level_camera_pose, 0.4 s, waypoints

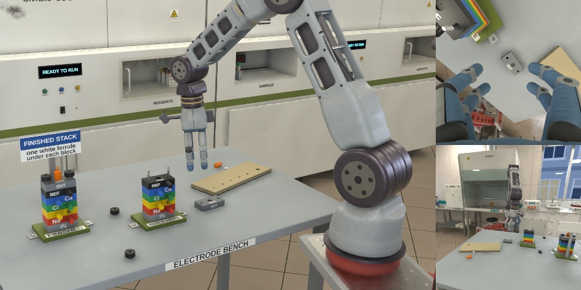R -37 556 1510, 11 99 -2, -3 3 100, 70, tips 19 -47 147, 18 39 147, -18 39 147, -18 -40 147. Base. Camera 699, 1 32 95, 100 -3 0
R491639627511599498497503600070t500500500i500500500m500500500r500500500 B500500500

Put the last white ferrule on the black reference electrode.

R498644646518598494431517570044t500515500i500488500m500485500r500515500
